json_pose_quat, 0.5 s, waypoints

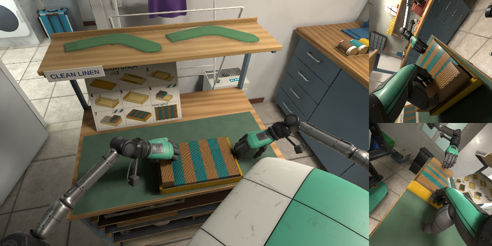R 440 -285 907, 4 20 -98, 14 97 20, 64, tips 15 7 125, 21 86 125, 4 86 125, -13 87 122, -28 89 109. L 491 46 964, 32 -15 -93, 17 98 -10, 38, tips 16 -16 124, 21 -68 125, 4 -69 125, -13 -64 122, -28 -65 109. Base. Camera 59 113 1643, 64 -21 -74, -30 -95 1
{"right": {"position": [0.440, -0.285, 0.907], "rotation": [0.013, 0.072, 0.992, 0.101], "gripper": 0.064, "thumb": [0.015, 0.007, 0.125], "index": [0.021, 0.086, 0.125], "middle": [0.004, 0.086, 0.125], "ring": [-0.013, 0.087, 0.122], "little": [-0.028, 0.089, 0.109]}, "left": {"position": [0.491, 0.046, 0.964], "rotation": [0.170, 0.077, 0.980, -0.063], "gripper": 0.038, "thumb": [0.016, -0.016, 0.124], "index": [0.021, -0.068, 0.125], "middle": [0.004, -0.069, 0.125], "ring": [-0.013, -0.064, 0.122], "little": [-0.028, -0.065, 0.109]}, "base": [0.000, 0.000, 0.000]}

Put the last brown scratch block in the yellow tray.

{"right": {"little": [-0.027, 0.088, 0.109]}, "left": {"position": [0.491, 0.046, 0.943], "rotation": [0.140, 0.075, 0.985, -0.061], "gripper": 0.022, "thumb": [0.015, -0.032, 0.121], "index": [0.021, -0.061, 0.123], "middle": [0.004, -0.063, 0.124], "ring": [-0.012, -0.062, 0.121]}}
